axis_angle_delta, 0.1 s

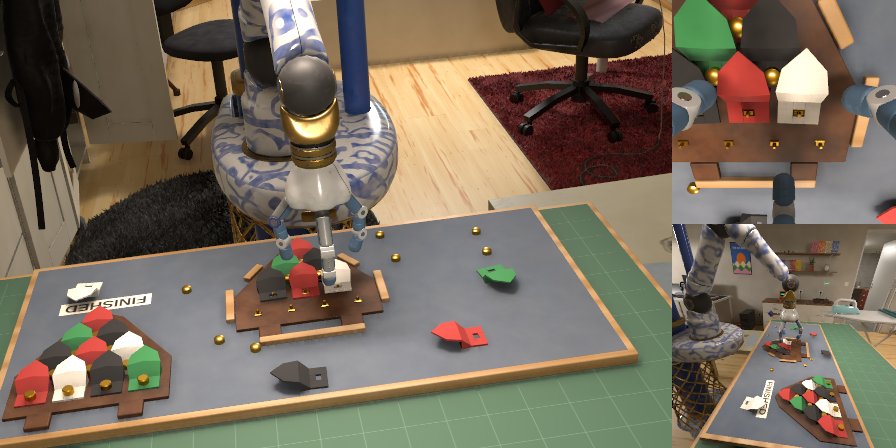R 492 23 72, 0 1 -100, 50 87 1, 90, tips 0 -58 147, 44 26 147, -43 25 147. Base. Camera 1541 -43 707, -87 7 -49, 12 99 -8

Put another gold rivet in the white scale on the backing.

position: -0.9 1.9 -0.2; rotation: 0.80 0.60 0.01 0.1; gripper: 7.1; thumb: 0.0 0.8 0.0; index: -1.0 -0.6 -0.5; middle: 1.0 -0.6 -0.7
base: 0.0 0.0 0.0
